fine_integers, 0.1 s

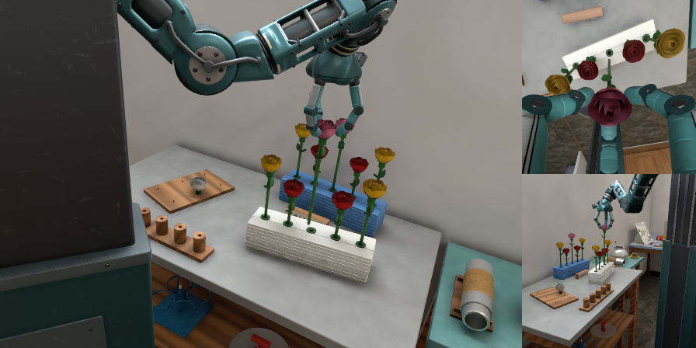R 68 -487 325, 0 0 -100, -100 10 -1, 38, tips 0 -27 152, 25 14 152, -22 13 151. Base. Camera -537 -71 583, 80 -38 -46, -39 -92 8
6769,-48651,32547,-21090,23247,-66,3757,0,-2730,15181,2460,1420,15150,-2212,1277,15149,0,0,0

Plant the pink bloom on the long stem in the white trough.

6788,-48861,31987,-21298,23063,-56,2249,0,-1760,14818,1160,720,14648,-949,519,14583,0,0,0
